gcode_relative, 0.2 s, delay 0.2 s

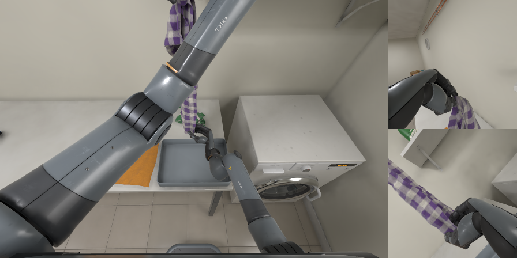R 606 7 1066, 49 87 0, 87 -49 0, 17, tips 17 30 123, 25 65 125, 6 64 125, -14 63 121. L 655 35 1571, 57 8 -82, -30 -91 -30, 0, tips 15 -44 121, 24 -57 125, 6 -52 123, -13 -50 121. Base. Head 0 52. Camera 126 0 1684, 62 0 -78, 0 -100 0

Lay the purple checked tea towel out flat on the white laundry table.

T1 G91 G1 X0.6 Y0.0 Z-0.2 A0.0 B0.0 C0.0 S4.1
T1 M100 (thumb) 0.0 3.1 0.0
T1 M100 (index) -0.3 -3.0 0.0
T1 M100 (middle) 0.0 -3.1 0.1
T1 M100 (ring) 0.3 -2.9 0.0
T2 G91 G1 X0.0 Y0.0 Z0.0 A0.0 B0.0 C0.0 S0.3
